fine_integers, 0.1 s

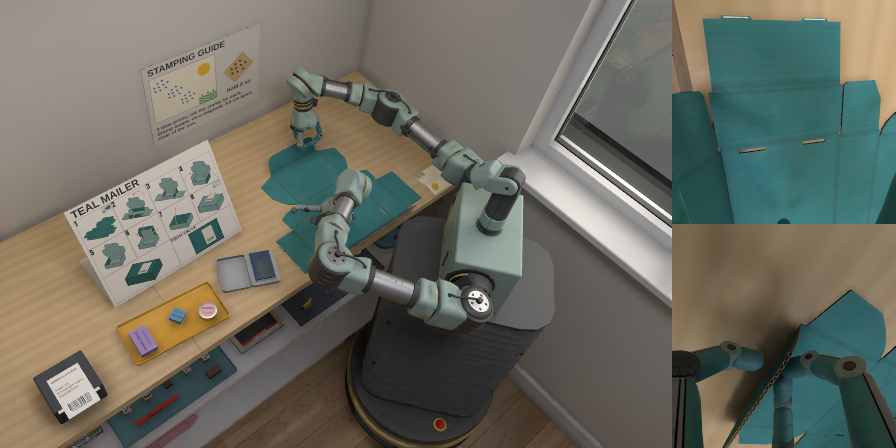R 581 -372 885, -18 14 -97, -77 60 23, 12, tips 0 -29 132, 7 2 134, -6 2 133. L 451 -41 891, 25 1 -97, 95 -17 24, 142, tips 0 108 127, 93 -54 130, -95 -55 129. Base. Camera 360 1044 2360, 3 -61 -79, -97 -20 11
58106,-37246,88492,13297,-27202,-3161,1243,0,-2915,13221,652,230,13392,-615,235,13346,45128,-4086,89100,22753,19150,3027,14210,0,10821,12733,9325,-5355,13042,-9537,-5516,12861,0,0,0

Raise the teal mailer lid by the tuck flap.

58114,-37224,88437,13300,-27203,-3144,836,0,-2829,13178,348,214,13264,-305,238,13244,44727,463,89558,20500,20516,3744,14210,0,10801,12763,9490,-5431,12864,-9507,-5481,12859,7,-2,1
